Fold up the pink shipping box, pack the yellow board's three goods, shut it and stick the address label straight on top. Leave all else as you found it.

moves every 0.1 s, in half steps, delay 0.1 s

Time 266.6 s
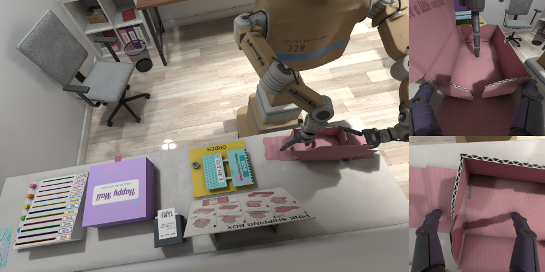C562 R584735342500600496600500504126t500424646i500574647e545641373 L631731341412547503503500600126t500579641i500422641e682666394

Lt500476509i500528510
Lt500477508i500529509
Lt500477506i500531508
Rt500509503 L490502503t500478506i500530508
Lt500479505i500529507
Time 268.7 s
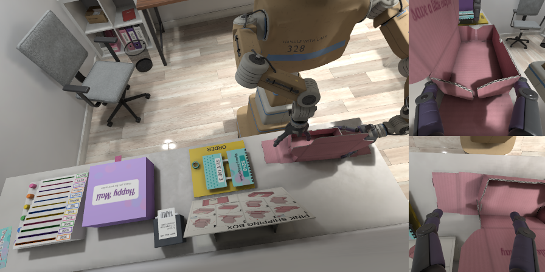C562 R569714341509599487599492511126t500426646i500574647e517625372 L629731345412547492492500600126t500572646i500424645e697671402

R456486500 L503506512500494500500
R482494501 L500510507500496500500
R498498501500500500500 L501510506
hold
R499498503
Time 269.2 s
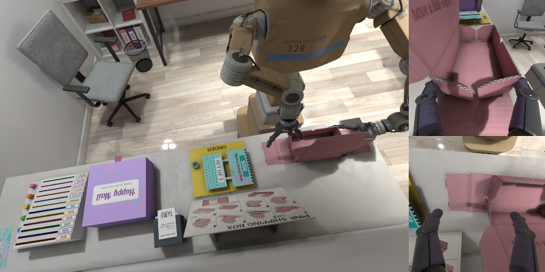C562 R563712341513598484598489514126t500425646i500574647e509624374 L629731346412547490489500599126t500572646i500424645e699672404

hold
R499496503500502500500t500504500i500496500
R492488502505512497500t500513500i500488500
R483476503509524492500t500512500
R479470503513532490500t500510500i500490499
R479468503515534489500t500507500i500490499
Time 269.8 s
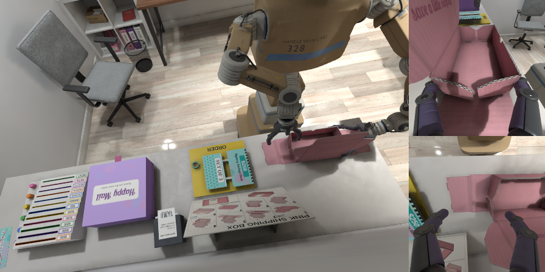C562 R561708342515598488599485498105t500439646i500561647e505623375 L629731346412547490489500599126t500572646i500424645e699672404

R479470503515532489500t500505500i500489500
R479468503515532489500t500505500i500488500
R480470505516532491500t500506499i500488497
R481468504516534491500t500507500i500488493
R482470501515536489500t500508500i500487486
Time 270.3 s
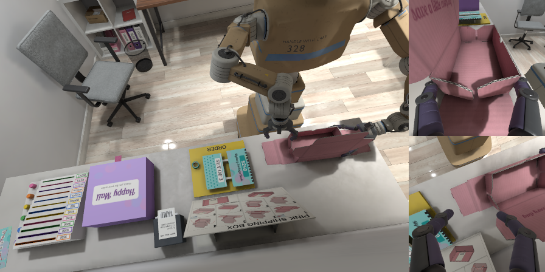C562 R555701342522598495592478466076t500449646i500542644e498622378 L629731346412547490489500599126t500572646i500424645e699672404

R488472495516536488500t500508498i500488487
R494474490516538488500t500508494i500489491
R498474485518540487500t500508491i500490496
R500476484518540487500t500511488i500494499e504494500
R500476484518542487500t500511490i500495500e504486502
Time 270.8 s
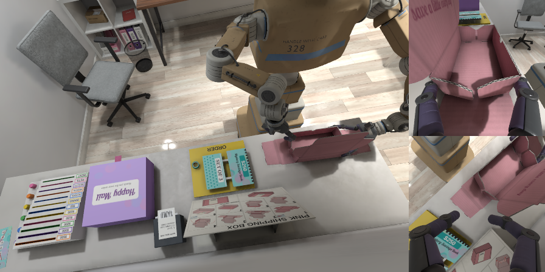C562 R554694339532595501571477433044t500464637i500525630e495622379 L629731346412547490489500599126t500572646i500424645e699672404

R500474484518542487500t500509493i500496500
R501474486518542487500t500506497
R501476486518542487500t500505499
R503476485518542487500t500505500 Lt500485505i500528508
R509486483515536489500t500505500i500498500
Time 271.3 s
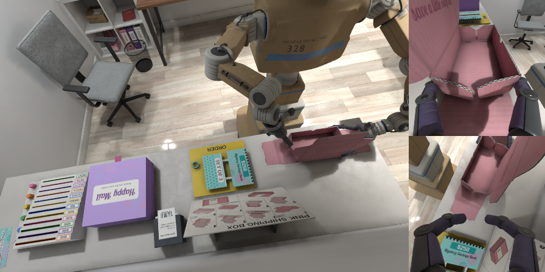C562 R554688334544590502537484408029t500475630i500521630e494622379 L629731346412547490489500599126t500572646i500424645e699672404

R516496484511528491500t500506499i500494498
R521502484509526492500t500500499i500498500
R522504483509524492500t500500501i500502501
R522502483509524492500t500499501
R521504484509524492500
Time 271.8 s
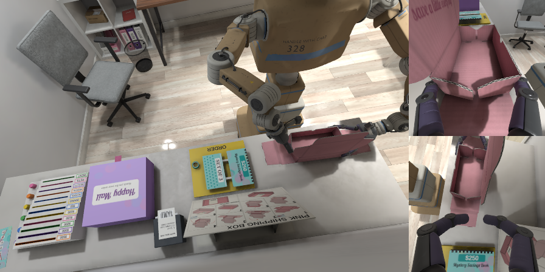C562 R560688329550586500513492401025t500479630i500520631e497626377 L629731346412547490489501599126t500573646i500424645e699672404

R520506486508520493500i500501500
R518510492506514494500
R518514495503508498500
R516520500
R515522503
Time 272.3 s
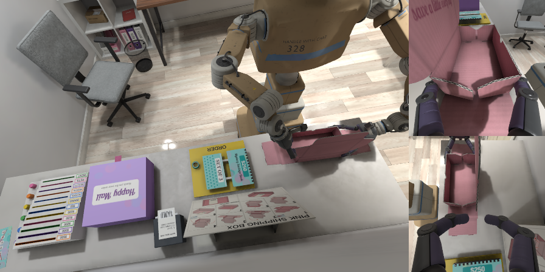C562 R564692326553585498501497400026t500479630i500521631e500629375 L629731346412547490489501599126t500573646i500424645e699672404

R515522503
R517524502
R520528502
R520530502
R520528502
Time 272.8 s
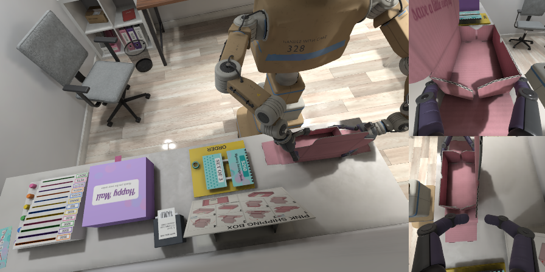C562 R569699326553585498501497400026t500479630i500521631e503634374 L629731346412547490489501599126t500573646i500424645e699672404

R515522503
R511516503
R506508503
R502502503
hold
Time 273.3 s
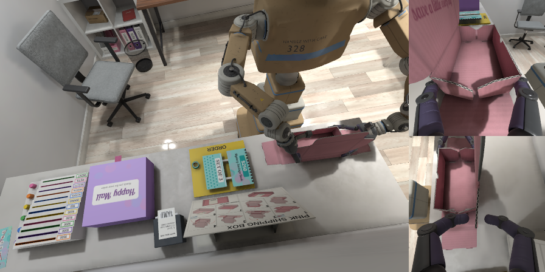C562 R572704326553585498501497400026t500479630i500521631e504637373 L629731346412547490489501599126t500573646i500424645e699672404

hold
Rt500505500i500495500
hold
Rt500504500i500495500
Rt500503500i500495500
Ri500495500
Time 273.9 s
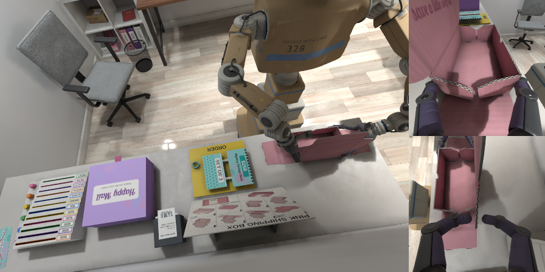C562 R572704326553585498501497400015t500484630i500515631e504637373 L629731346412547490489501599126t500573646i500424645e699672404

Rt500503500i500495500
Rt500503500i500495500
Rt500504500i500495500
Rt500504500i500495500
Rt500504500i500495500
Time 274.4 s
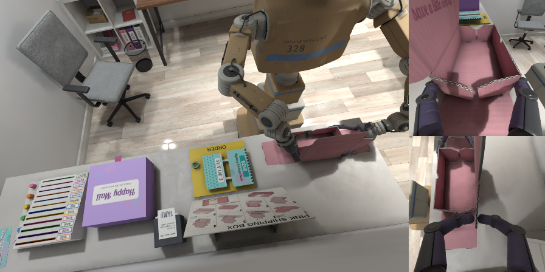C562 R572704326553585498501497400001t500490630i500507631e504637373 L629731346412547490489501599126t500573646i500424645e699672404

Rt500504500i500499500
Rt500501499i500497498
Rt500504496i500491494
Rt500507494i500485490
Rt500509494i500485489
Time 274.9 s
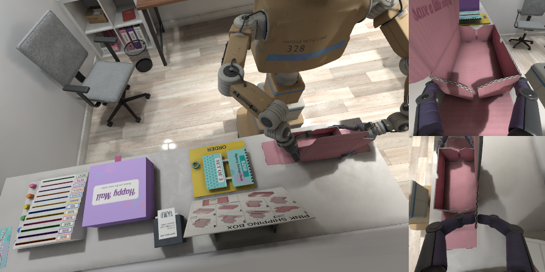C562 R572704326553585498501497400000t500491629i500506630e504637373 L629731346412547490489501599126t500573646i500424645e699672404

Rt500509494i500484490
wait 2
R499498503500494500500
R499498498500484500500
R501498495500476500500
R501498495501472502500
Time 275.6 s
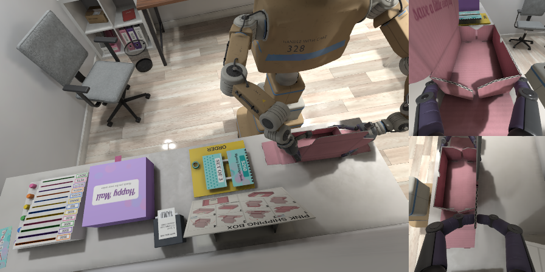C562 R572704325553585503511497401000t500491629i500505630e509635372 L629731346412547490489501599126t500573646i500424645e699672404

R502498496501472502500
R502498496498472501500
R502498496498472501500
R501498495498474501500
R501496497499478503500
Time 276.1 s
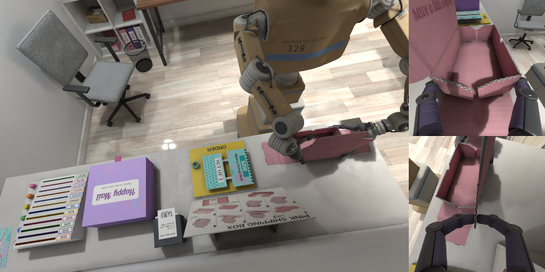C562 R572704322550585516535496407000t500491630i500505631e530634371 L629731346412547490489501599126t500573646i500424645e699672404

R499496503501486502500
R500498507500504500500
R498502513499522498500
R496502521502534499500e425500494
R493502525502536499500e396516500 Lt500485504i500529507
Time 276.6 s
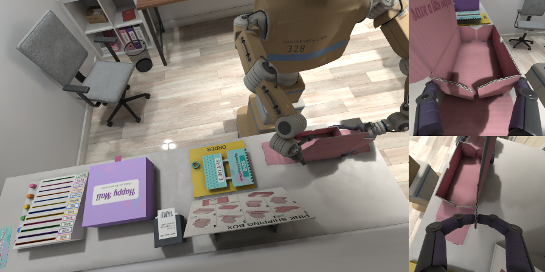C562 R572704323551585512527497404000t500491629i500505630e525634370 L629731346412547490489501599126t500573646i500424645e699672404

R495498519500528500500e413518506
R496496509500516500500e460510502
Re496502500
hold
hold
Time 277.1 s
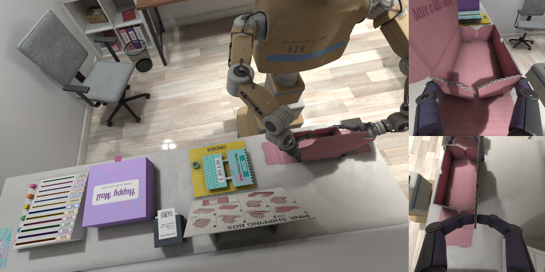C562 R572704324553585505514497401000t500491629i500505631e512636371 L629731346412547490489501599126t500573646i500426646e700672405

hold
Rt500508496i500487492
Rt500503498i500495497
Rt500499500i500501500
Rt500497500i500503500
Rt500495500i500505500
Rt500484499i500518499
Rt500480501i500523500
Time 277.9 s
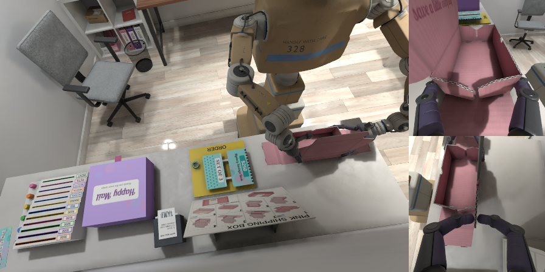C562 R572704324553585505514497401013t500483630i500512631e512636371 L629731346412547490489501599126t500573646i500426646e700672405

Rt500486501i500518500
Ri500509500
hold
hold
Rt500501499
R499494505
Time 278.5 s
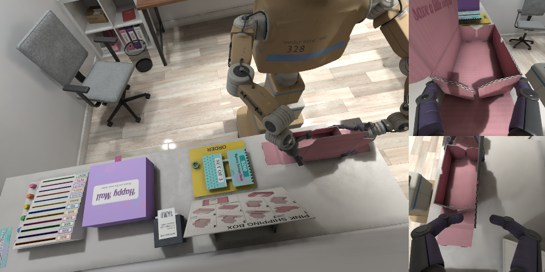C562 R572704324553585505514497401044t500469631i500530631e512636371 L629731346412547490489501599126t500573646i500426646e700672405

R484472504
R466446501498500501500
R456444507493492508500
R456458516489484520500e499442510
R459486528482472538500e506438510
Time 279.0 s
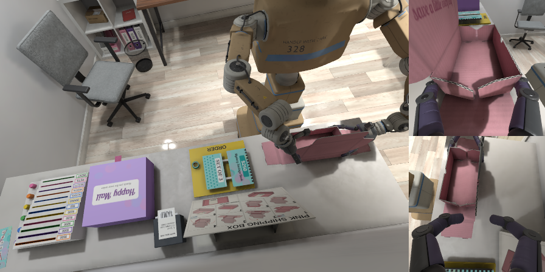C562 R565695325549587504518494402044t500470630i500530631e508627373 L629731346412547490489501599126t500573646i500426646e699672404

R460506539474460552500e516438512
R458520547470454561500e522448510
R457522545469454562500e529450511
R457522545468454560500e538454510
R459524544469452559500e543466507
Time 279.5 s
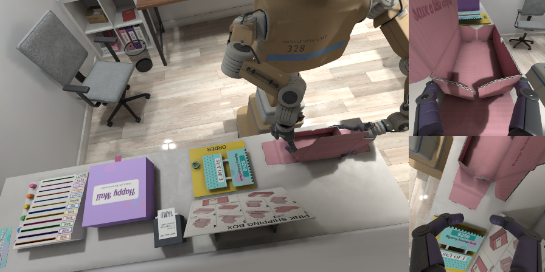C562 R553698334503599490556490418044t500470630i500530631e512613377 L629731346412547490489501599126t500573646i500426646e699672404

R467532535478446542500e528488500
R476542523491440524500e497512495
R485554511505434501500e457536493
R495564499515428487500
R498566492521426481500 Li500526507
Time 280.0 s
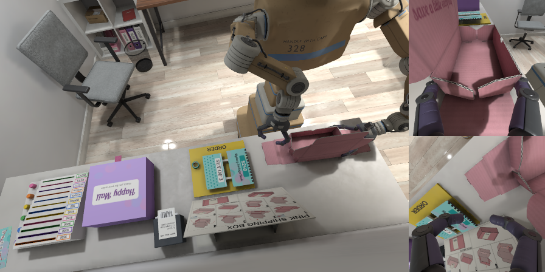C562 R546710340491596475592498461044t500470630i500530631e507617376 L629731346412547490489501599126t500573646i500426646e699672404

R499568491523426480500
R500572493518442483500
R501572495511462487500
R500548500505480493500e496548493
R499520503
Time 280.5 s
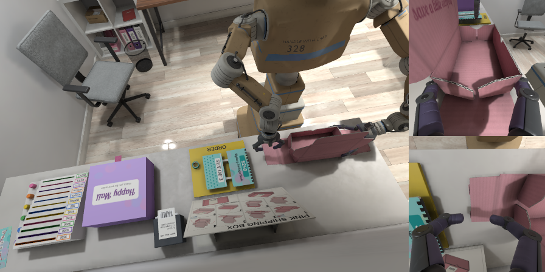C562 R546729338514599492599487509044t500470630i500530631e501631375 L629731346412547490489501599126t500573646i500426646e699672404

hold
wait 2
R501496502
hold
R503496501
hold
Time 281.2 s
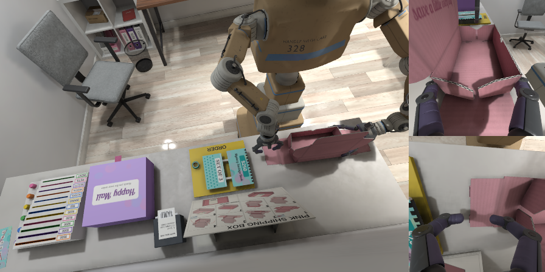C562 R547730338515599492598486510044t500470630i500530631e501631375 L629731346412547490489501599126t500573646i500426646e699672404

hold
hold
R501512502
R503526501
R503532501
R504530502
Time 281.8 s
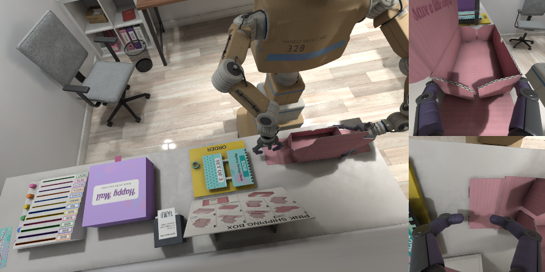C562 R547734337515599493598486510044t500470630i500530631e503635374 L629731346412547490489501599126t500573646i500426646e699672404

R504522502
R504514502
R501508502
R501506502
R506504503
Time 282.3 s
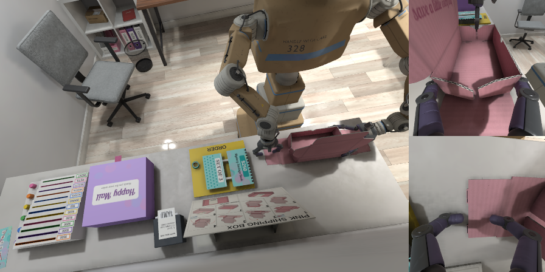C562 R548739337515599492598486510043t500470629i500530631e504638373 L629731346412547490489501599126t500573646i500426646e699672404

R514502504
R518502503
R519498505t500500502
R516482504
R515464505t500500502
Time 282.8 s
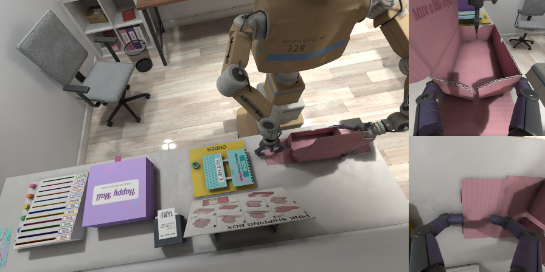C562 R551738338514599492599487510045t500468630i500530631e506637373 L629731346412547490489501599126t500573646i500426646e699672404

R519454505t500503500
R527454507
R536458507t500506498
R543464507t500508497e530478496
R551472508t500511497
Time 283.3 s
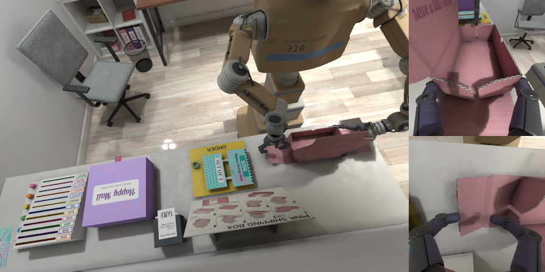C562 R556728338514599492599487510051t500462632i500530631e509631373 L630731346412547490489501599126t500573646i500426646e700672405

R549480509t500513496
R515486505501498497500t500514497
R468498500t500510499
R438518496t500502501
R438540496t500496502
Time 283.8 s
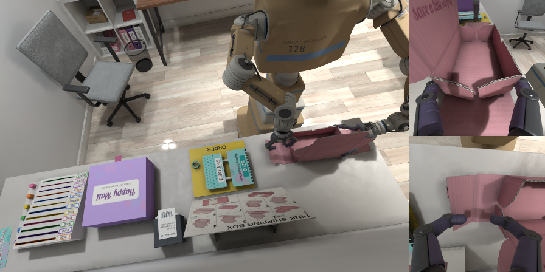C562 R557725338514599492599487511037t500476628i500530631e507630373 L630731346412547490489501599126t500573646i500426646e700673405

R457560497t500494502
R478564499t500495501
R511540503500500496500
R536510507499500491500e517510493
R549494509500498488500
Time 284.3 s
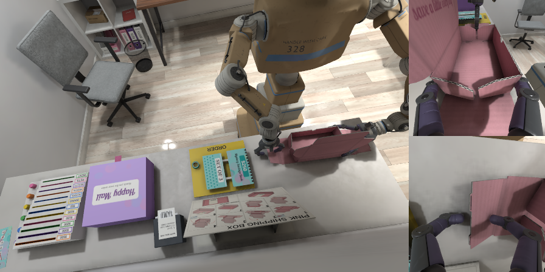C562 R552738338517598493598484510043t500470630i500530631e505638373 L630731346412547490489501599126t500573646i500426646e700672405

R551488508501498486500
R543480507502498480500
R538468506502498476500
R533462506501498478500
R535460505501498481500
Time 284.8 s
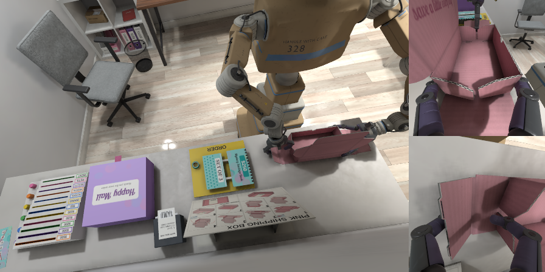C562 R564733339532594495594468512045t500468630i500530631e503638373 L630731346412547490489501599126t500573646i500426646e700672405

R538458506502498483500
R539460508503498482500t500504500
R541464507502498480500t500506499
R541470507502498483500t500506499 Lt500483506i500525507
R541484507500500493500
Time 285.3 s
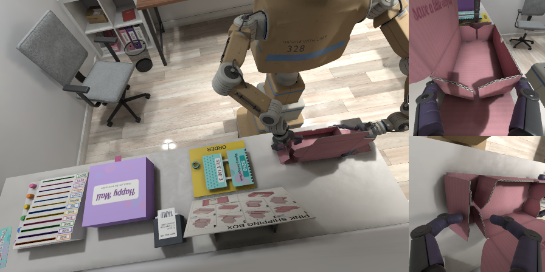C562 R574723340547588497588454512044t500469630i500530631e501637374 L630731346412547490489501599126t500573645i500426646e700672405

R541502507497500506500
R531518505488502516500
R522524506480504518500
R510518506485502511500t500499500
Rt500498500
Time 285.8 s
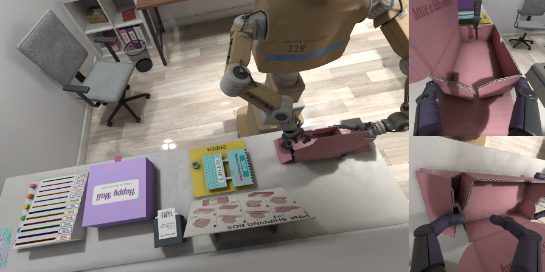C562 R582726341539591488591462515040t500473629i500530631e510637372 L630731346412547490489501599126t500574646i500425646e699672404

Rt500497501
R498502501500500500500t500496502
R498498501e506492499
R491478501t500496503e494482501
R481456499501500502500t500496503e484472504
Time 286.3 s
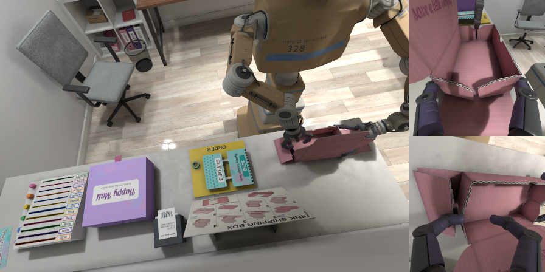C562 R582726341538591487592464516042t500471629i500530631e510635372 L630731346412547490489501599126t500574646i500425646e699672404

R466446497503502505500e483464507
R450450497506502510500t500499500e484458509
R434464494504502511500t500501499
R423484494503502510500
R415494493501500506500
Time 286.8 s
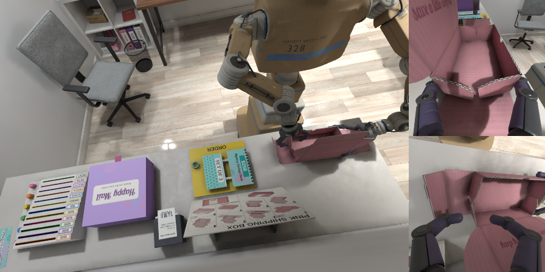C562 R570715340532594489594470513045t500468631i500530631e503627375 L630731346412547490489501599126t500574646i500425646e699672404

R417498492500500504500
R450498497
R481498499499500503500
hold
R501498502
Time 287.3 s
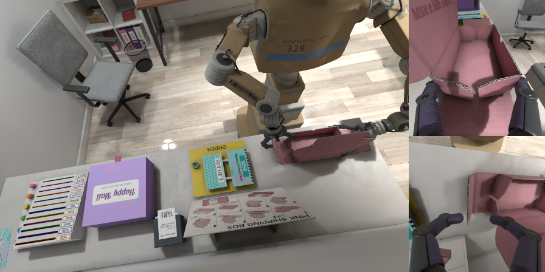C562 R556715338529595489595473513044t500469630i500530631e496626377 L630731346412547490489501599126t500574646i500425646e699672405

R499498503
hold
hold
R497500502
hold
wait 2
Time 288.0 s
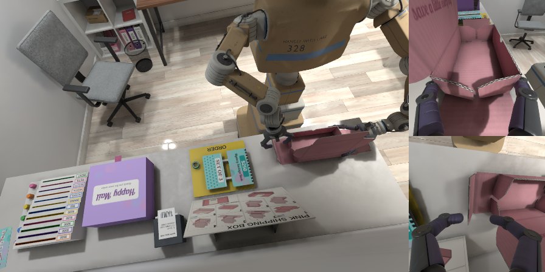C562 R556715338529595489595473513044t500469630i500530631e496626377 L630731346412547490489501599126t500574646i500425646e699672405

R488522503500500493500t500510500i500495500 Lt500485505i500523507
R477546504502498487500 Lt500486504i500521506
R481554504501498490500t500505500i500495500 Lt500487504i500520506
R497548499499498494500t500501500i500495500e504526495 Lt500488504i500519506
R511544498t500501500i500496500e516528491
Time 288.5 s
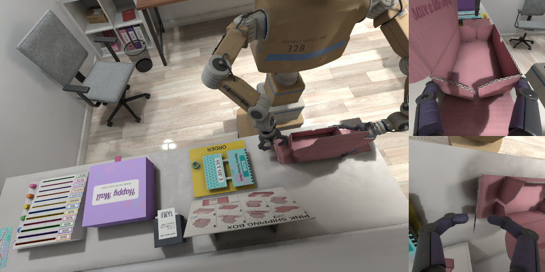C562 R553724339535593490593467514031t500477631i500525631e492634378 L630731346412547490489501599126t500574646i500425645e699672405

R513538499i500497500e518526487 Li500518506
R509522499500500500500t500500499i500497499 Lt500489504
R503506501t500499500i500499500
Rt500501499i500496499 Li500517506
Rt500501500i500500501
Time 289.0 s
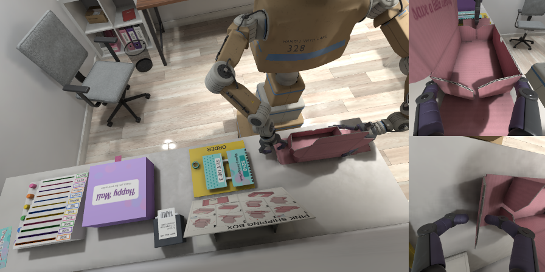C562 R555731338535593490593466514026t500478630i500521630e494637377 L630731346412547490489501599126t500574646i500425645e699672405

Rt500505500i500495500
Lt500489504
Rt500504500i500495500
Rt500503500i500495500 Lt500490503i500516505
Rt500503500i500495500
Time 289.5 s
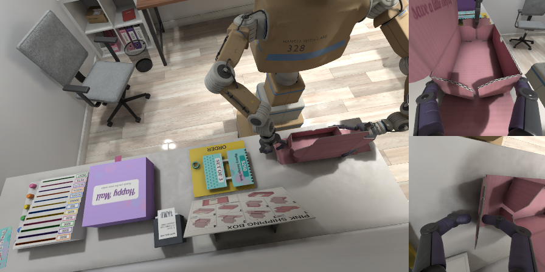C562 R555731338535593490593466514015t500483630i500515631e494637377 L630731346412547490489501599126t500574646i500424645e699672405

Rt500503500i500495500
Rt500504500i500495500
Rt500504500i500495500
Rt500504500i500495500
Rt500504500i500495500
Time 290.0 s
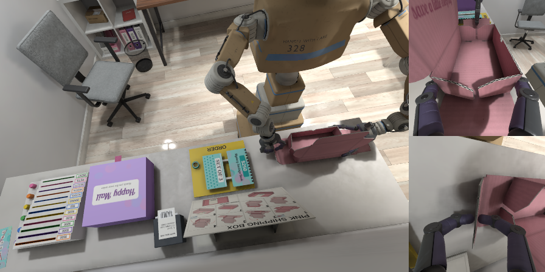C562 R555731338535593490593466514003t500488630i500508631e494637377 L630731346412547490489501599126t500574646i500425645e699672405

Rt500499500i500499500
Rt500501498i500497497
Rt500503497i500494495
Rt500505497i500492495
hold
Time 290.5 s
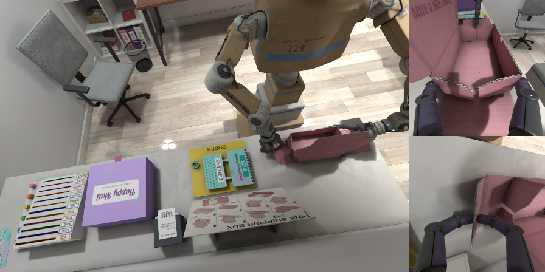C562 R555731338535593490593466514001t500489630i500506630e494637377 L630731346412547490489501599126t500574646i500425645e699672405

Rt500505497
R498496501
R504488502499502505500
R508480502500502512500
R511474503499502514500
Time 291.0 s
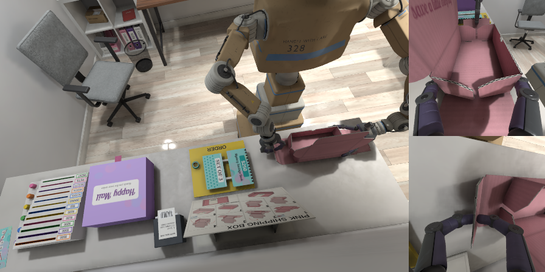C562 R556730338533594490594468514000t500490629i500506630e497635376 L630731346412547490489501599126t500574646i500425645e699672405

R511474503497502515500
R514472504498502517500
R516472504498502517500
R521470504498502520500
R521472504498502520500
